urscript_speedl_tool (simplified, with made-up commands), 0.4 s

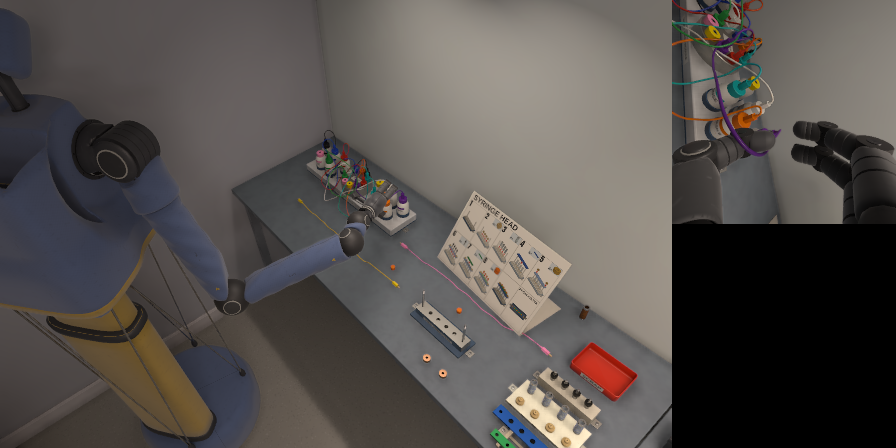R 68 1183 1345, 41 30 86, 53 -85 5, 19, tips 0 -22 158, 15 20 160, -15 20 160. Base. Camera 1402, -7 70 71, 99 10 0

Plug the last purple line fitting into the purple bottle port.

speedl(in_tool([-0.137, -0.054, -0.145, 1.02, -0.40, -0.16]), a=5)
rq_move(224)
set_thumb([0.000, 0.000, 0.000])
set_index([0.000, 0.000, 0.000])
set_middle([0.000, 0.000, 0.000])
set_base([0.001, 0.000, 0.006])
